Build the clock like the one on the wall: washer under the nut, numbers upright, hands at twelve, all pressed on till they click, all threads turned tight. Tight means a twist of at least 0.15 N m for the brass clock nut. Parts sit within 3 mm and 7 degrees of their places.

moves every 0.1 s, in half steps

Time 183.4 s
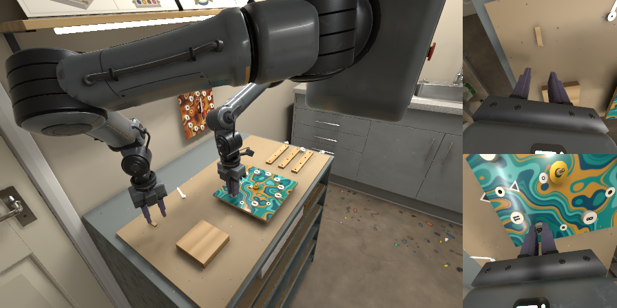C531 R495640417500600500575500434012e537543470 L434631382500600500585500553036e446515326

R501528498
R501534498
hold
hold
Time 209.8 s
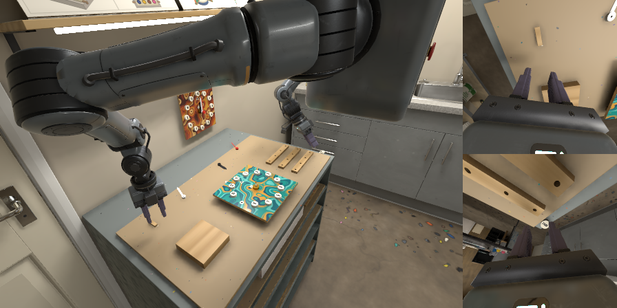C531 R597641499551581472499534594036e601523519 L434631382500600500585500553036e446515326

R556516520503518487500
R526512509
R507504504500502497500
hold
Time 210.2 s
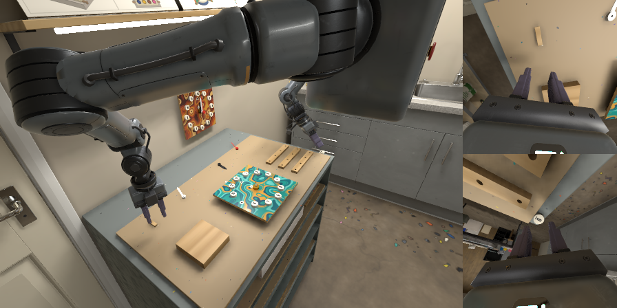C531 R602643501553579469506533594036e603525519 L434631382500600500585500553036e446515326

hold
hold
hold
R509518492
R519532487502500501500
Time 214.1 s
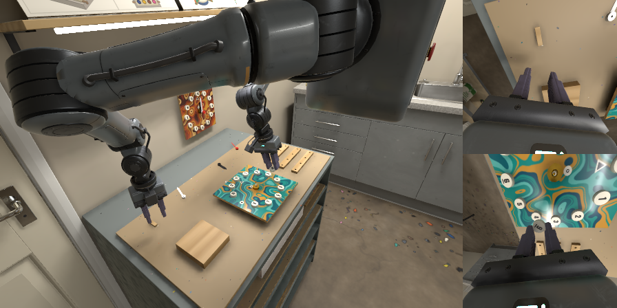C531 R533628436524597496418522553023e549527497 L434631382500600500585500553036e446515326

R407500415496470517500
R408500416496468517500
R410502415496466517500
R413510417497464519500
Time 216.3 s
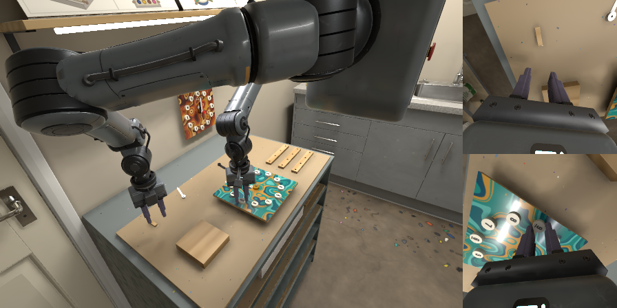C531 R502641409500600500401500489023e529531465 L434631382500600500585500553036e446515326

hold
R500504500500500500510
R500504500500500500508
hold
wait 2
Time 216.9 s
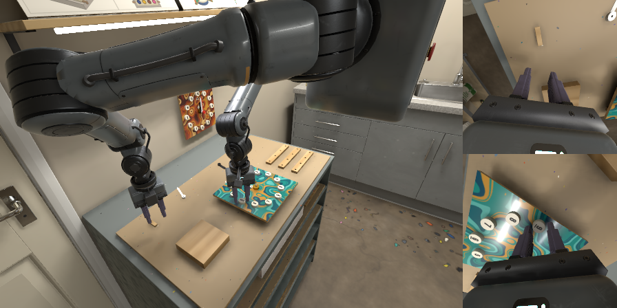C531 R502642409500600500401500489031e529531465 L434631382500600500585500553036e446515326

hold
R501498498
R502488491
R503482487
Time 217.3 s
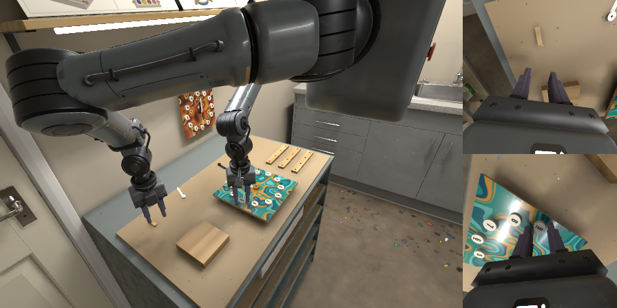C531 R503640408500600500401500489031e529531465 L434631382500600500585500553036e446515326

R500488490
hold
hold
R500500500500500500481
hold
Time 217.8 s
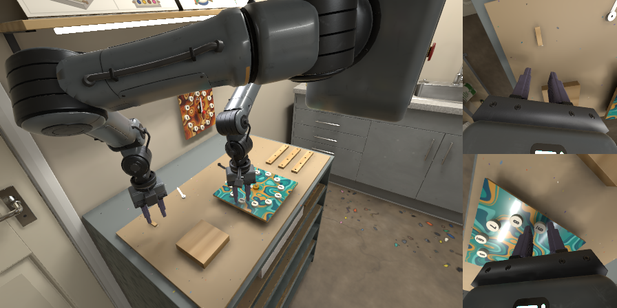C531 R503639407500600500401500489031e528531464 L434631382500600500585500553036e446515326

hold
hold
R500502500
R500512500
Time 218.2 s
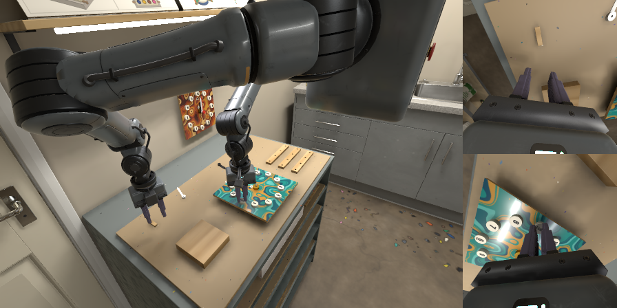C531 R503639407500600500401500489012e528531464 L434631382500600500585500553036e446515326

R500520500e510524500
R500524500e513532500
R502532501e511532496
R502534501e509526495
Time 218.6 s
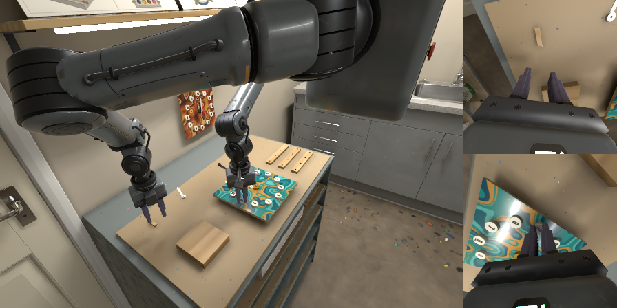C531 R503640407500600500401500488012e530534464 L434631382500600500585500553036e446515326

hold
hold
hold
R502510501
R500486503500502500515
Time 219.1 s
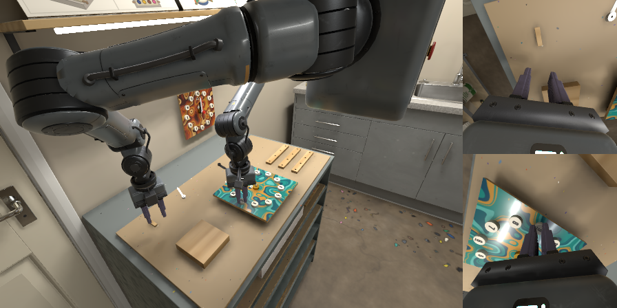C531 R503640407500600500401500488012e530534465 L434631382500600500585500553036e446515326

R498464509500514500500
R493452518500530503500
R487466541502550501500
R480486561500566500500
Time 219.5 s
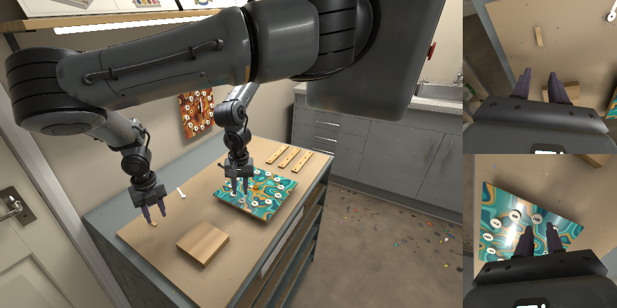C531 R501633412499600500401499511027e531531470 L434631382500600500585500553036e446515326

R473500576500572500500
R472506581500574500500
R472510581500574500500
R472510581500572500500
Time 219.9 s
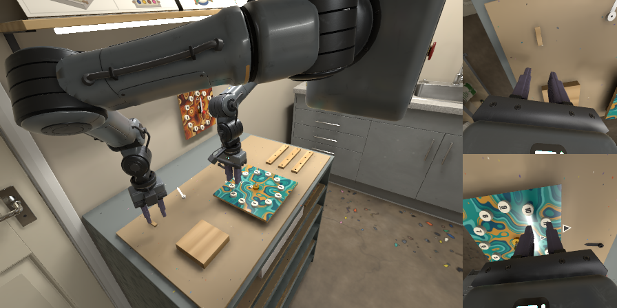C531 R495633429500600500422500562027e537533480 L434631382500600500585500553036e446515326

R473510579500572500500
R473510579500572500500
R473510579500572500500
R472510581502572501500
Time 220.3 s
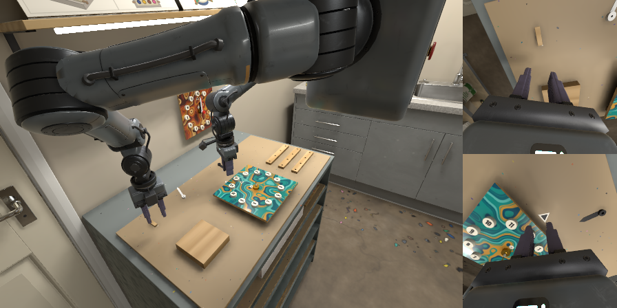C531 R489635447500600500466500594027e543536486 L434631382500600500585500553036e446515326

R472510581502572501500
R473510579500572500500
R472510581500574500500
R472510581502574501500
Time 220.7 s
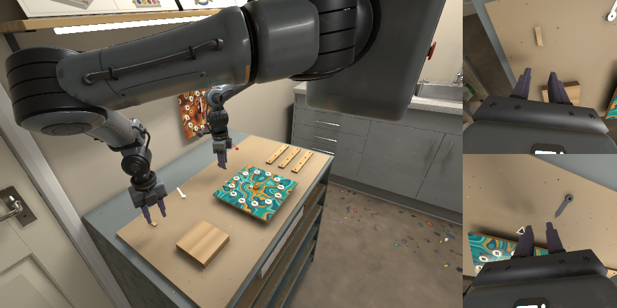C531 R483638465501600500522500598027e545538487 L434631382500600500585500553036e446515326

R472510578502572501500
R474510575500568500500
R480514556500556500500
R487516531502540501500
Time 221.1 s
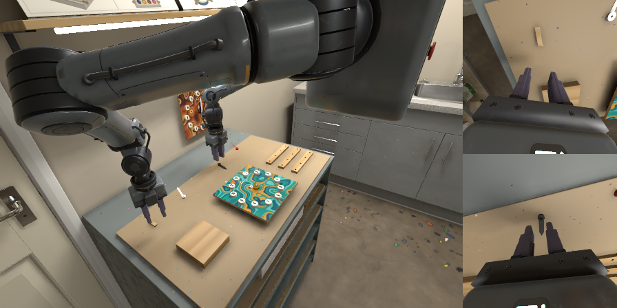C531 R478640480501600500567500574027e543539484 L434631382500600500585500553036e446515326

R495512512502520501500
hold
R500500500500500500500
hold
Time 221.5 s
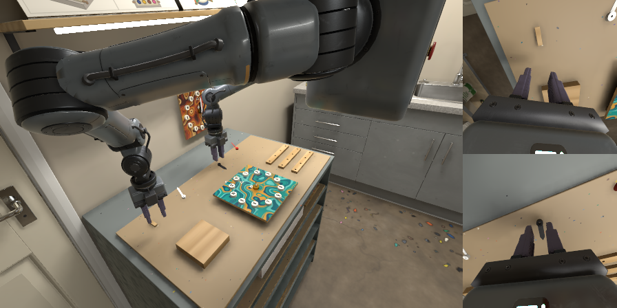C531 R478642482501600500574500568027e543540483 L434631382500600500585500553036e446515326

R500504500
R500520500
R500538500500502500500
R498542499
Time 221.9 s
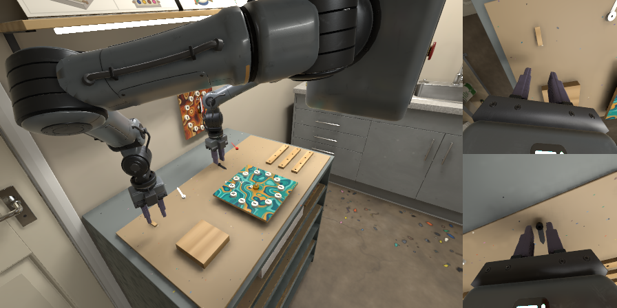C531 R478647482501600500574500567027e542542480 L434631382500600500585500553036e446515326

R498534499
R500518500
hold
hold
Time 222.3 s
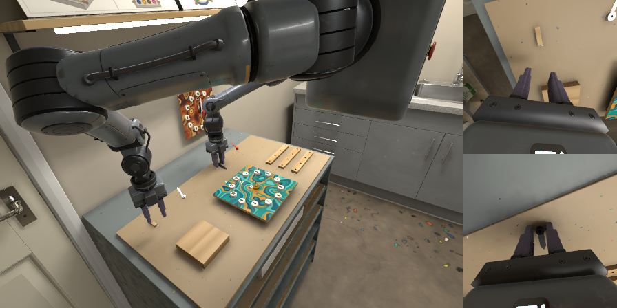C531 R477650482501600500574500567027e540544475 L434631382500600500585500553036e446515326

R500500500499500502473
hold
hold
hold
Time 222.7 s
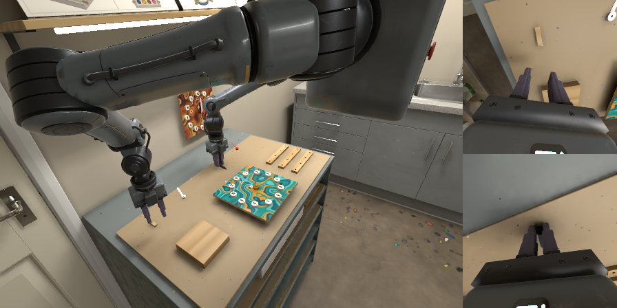C531 R477650482500600499574500567015e541544476 L434631382500600500585500553036e446515326

hold
hold
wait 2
R504482495501484498500
R507464488501466498500
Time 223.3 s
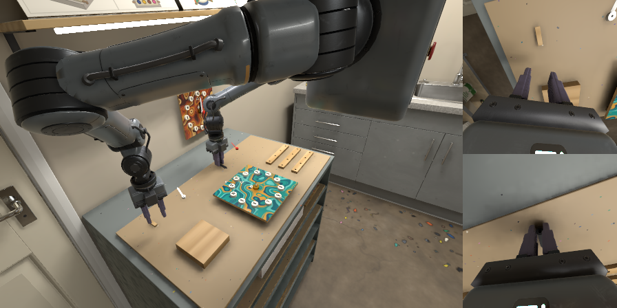C531 R478648481500600500568500573015e541543478 L434631382500600500585500553036e446515326

R516462477500448500500
R528472463500434500500
R533480454500428500500
R534484450498428499500
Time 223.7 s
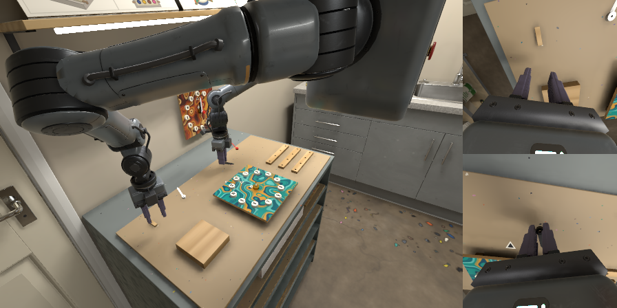C531 R484642473500600501525499597015e546539488 L434631382500600500585500553036e446515326

R535486451498428499500
R535486451500428500500
R535486451500428500500
R535486451498428499500
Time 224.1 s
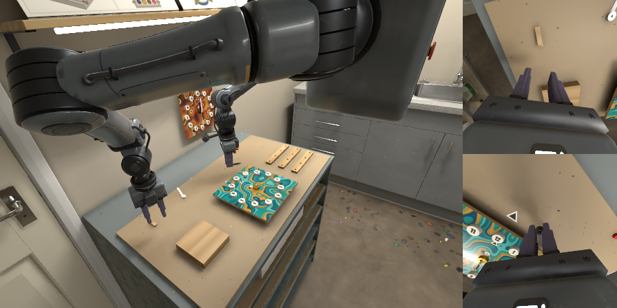C531 R492639462500600501470499595015e549535492 L434631382500600500585500553036e446515326

R535486451498428499500
R534486450500428500500
R535488451500428500500
R535486451498430499500
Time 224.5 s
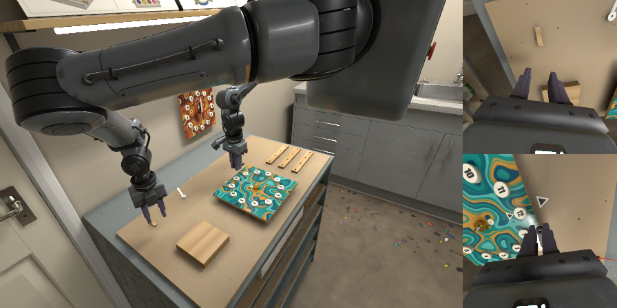C531 R499636451500600500424499565015e548531494 L434631382500600500585500553036e446515326

R535486451498430499500
R534486450500428500500
R534486450500428500500
R535486451500428500500
